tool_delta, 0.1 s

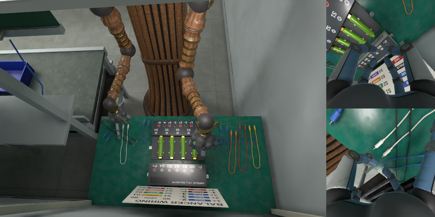R -460 1413 518, 0 100 -5, -100 0 0, 21, tips 0 -21 163, 146 0 158, 0 20 162, -146 0 158. L 108 1199 251, -1 97 -25, 100 0 -5, 40, tips 0 30 179, 30 0 178, 0 -30 178, -29 0 178. Base. Camera 1466, -9 92 39, 99 10 0

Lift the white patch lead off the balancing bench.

R500500505500500500501t500500500i500500500m500500500r500500500 L500500500500500500501t500500500i500500500m500500500r500500500 B500500500
